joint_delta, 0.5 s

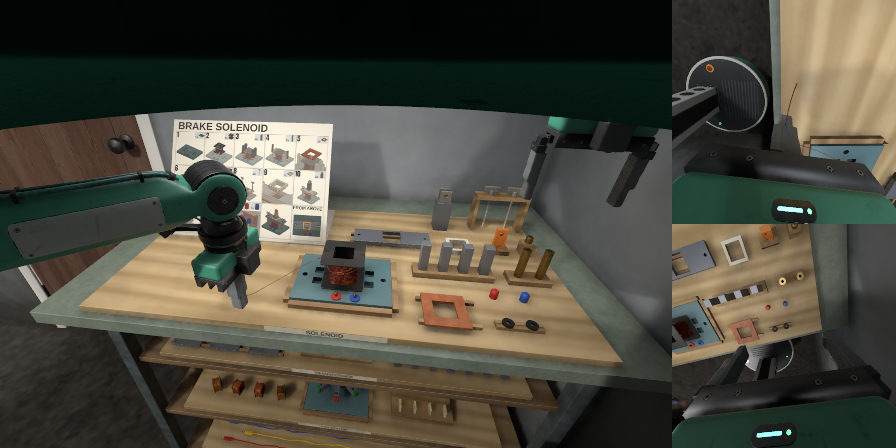R joints 21 29 -20 108 37 -115 28, 523 -285 254, 0 0 -100, 0 -100 0, 110. L joints 3 34 -39 108 27 -87 127, 386 220 67, 1 0 -100, 100 -10 1, 0. Torso joints 945. Base. Camera 37 -23 448, 85 18 -50, 20 -98 0

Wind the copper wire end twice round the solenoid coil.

R500500500499500500500500 L517353402485385427588500 B500500500
